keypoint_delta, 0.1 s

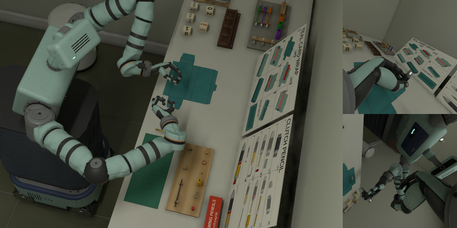R 18 1588 1075, 35 16 92, -93 -6 37, 8, tips 15 25 91, 15 54 91, 6 37 62. L 61 1651 1212, 74 27 -61, -64 0 -77, 10, tips 13 -27 105, 18 -50 105, 3 -49 106. Base. Camera 1777, 2 84 54, 100 -2 0

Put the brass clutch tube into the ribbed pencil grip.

R500492500503525493495541493t500500500i500499500m500500500 L522498539506498508494498493t501478492i499511496m501509496 B500500500
